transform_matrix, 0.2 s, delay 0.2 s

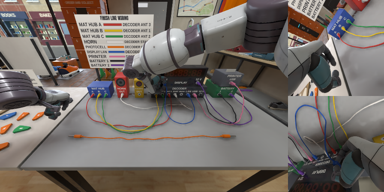R 826 -136 122, 47 -88 -7, 1 9 -100, 1, tips 24 42 133, 27 71 135, 9 56 79. L 630 422 59, 8 37 -92, -100 0 -9, 6, tips 24 -39 133, 26 -77 135, 8 -54 93. Base. Head 0 33. Camera 268 0 393, 84 0 -55, 0 -100 0
right matrix: -0.884 0.013 0.467 0.826 -0.464 0.085 -0.882 -0.136 -0.051 -0.996 -0.069 0.122; gripper: 0.001; thumb: 0.024 0.042 0.133; index: 0.027 0.071 0.135; middle: 0.009 0.056 0.079
left matrix: 0.031 -0.996 0.080 0.630 -0.927 0.001 0.375 0.422 -0.373 -0.086 -0.924 0.059; gripper: 0.006; thumb: 0.024 -0.039 0.133; index: 0.026 -0.077 0.135; middle: 0.008 -0.054 0.093
base: 0.000 0.000 0.000
head: 0.000 0.577

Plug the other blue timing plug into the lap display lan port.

right matrix: -0.884 0.014 0.467 0.832 -0.465 0.085 -0.881 -0.136 -0.052 -0.996 -0.069 0.122; gripper: 0.000; thumb: 0.025 0.054 0.129; index: 0.029 0.060 0.129
